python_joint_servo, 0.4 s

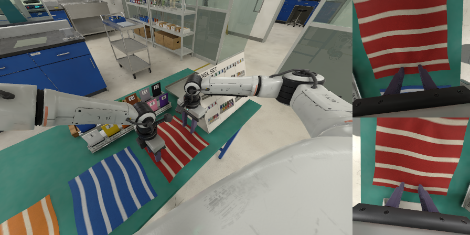R joints 72 52 -87 98 -103 80 -59, 464 -273 22, 0 0 -100, 96 26 0, 46. L joints 102 -9 -127 83 -70 54 7, 406 -61 20, 0 0 -100, -96 -26 0, 46. Torso joints 395. Base. Head -27 48. Camera 140 -36 542, 60 -30 -74, -45 -89 0
right.servo_j([1.254, 0.909, -1.520, 1.707, -1.792, 1.400, -1.025])
right.gripper.move(0.046)
left.servo_j([1.778, -0.149, -2.222, 1.457, -1.227, 0.938, 0.119])
left.gripper.move(0.046)
torso.move(0.395)
base.move(0.000, 0.000, 0.000)
head.move(-0.471, 0.839)

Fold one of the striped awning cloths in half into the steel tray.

right.servo_j([1.244, 0.902, -1.524, 1.697, -1.799, 1.389, -1.026])
right.gripper.move(0.042)
left.servo_j([1.764, -0.154, -2.231, 1.447, -1.235, 0.930, 0.119])
left.gripper.move(0.042)
